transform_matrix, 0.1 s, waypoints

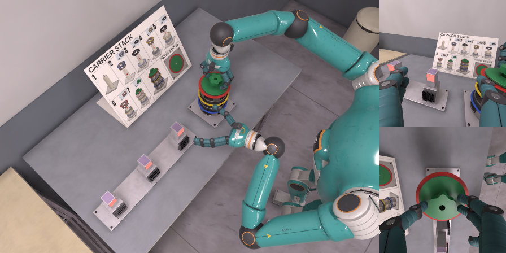R 588 -104 199, 0 0 -100, -96 27 0, 56, tips 0 -37 145, 12 36 146, -12 36 146. L 556 80 193, 98 -11 -18, -11 -99 4, 126, tips 0 75 145, 12 -74 146, -12 -74 147. Base. Camera 442 560 1130, 16 -43 -89, -94 -35 0
right matrix: -0.273 -0.962 0.004 0.588 -0.962 0.273 -0.002 -0.104 0.001 -0.004 -1.000 0.199; gripper: 0.056; thumb: 0.000 -0.037 0.145; index: 0.012 0.036 0.146; middle: -0.012 0.036 0.146
left matrix: 0.179 -0.109 0.978 0.556 0.019 -0.993 -0.114 0.080 0.984 0.039 -0.176 0.193; gripper: 0.126; thumb: 0.000 0.075 0.145; index: 0.012 -0.074 0.146; middle: -0.012 -0.074 0.147
base: 0.000 0.000 0.000

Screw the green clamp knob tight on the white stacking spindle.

right matrix: 0.374 -0.928 0.002 0.588 -0.928 -0.374 -0.007 -0.105 0.007 0.001 -1.000 0.199; gripper: 0.057; thumb: 0.000 -0.039 0.145; middle: -0.012 0.035 0.146
left matrix: 0.179 -0.109 0.978 0.556 0.019 -0.993 -0.114 0.081 0.984 0.039 -0.175 0.194; thumb: 0.000 0.076 0.146; middle: -0.012 -0.075 0.147
